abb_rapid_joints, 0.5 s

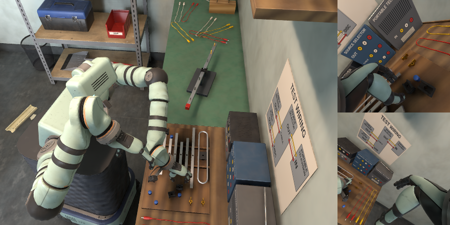R joints 142 80 -56 89 159 -152 107, 482 -266 455, 0 0 -100, 100 0 0, 81, tips 13 -10 103, 18 89 104, 3 90 105. L joints 140 18 -112 86 109 -79 135, 569 -91 61, 0 0 -100, -97 -25 0, 36, tips 13 -15 104, 17 -64 106, 4 -64 105. Torso joints 93. Base. Camera 700 -634 1134, -20 62 -76, 95 30 -1
T_ROB_R: MoveAbsJ [142.0,79.8,-55.6,89.3,158.9,-152.0,107.2], vmax, fine, tool0;
T_ROB_R: g_MoveTo 80.6;
T_ROB_R: Set_thumb [12.6,-10.4,103.3];
T_ROB_R: Set_index [17.8,89.0,104.3];
T_ROB_R: Set_middle [3.4,89.6,105.3];
T_ROB_L: MoveAbsJ [140.4,18.0,-111.7,85.7,108.8,-78.9,134.9], vmax, fine, tool0;
T_ROB_L: g_MoveTo 36.4;
T_ROB_L: Set_thumb [12.8,-14.9,104.5];
T_ROB_L: Set_index [17.4,-63.5,105.5];
T_ROB_L: Set_middle [3.9,-64.2,105.2];
Set_torso [92.7];
Set_base [0.0,0.0,0.0];

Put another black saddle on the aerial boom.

T_ROB_R: MoveAbsJ [141.9,79.7,-55.6,89.3,158.9,-152.0,107.2], vmax, fine, tool0;
T_ROB_R: Set_thumb [12.6,-10.3,103.3];
T_ROB_L: MoveAbsJ [138.7,15.1,-111.9,82.5,108.1,-78.7,135.0], vmax, fine, tool0;
T_ROB_L: g_MoveTo 36.3;
T_ROB_L: Set_thumb [12.1,-15.1,104.5];
T_ROB_L: Set_index [17.3,-63.3,105.5];
T_ROB_L: Set_middle [3.9,-64.2,105.1];
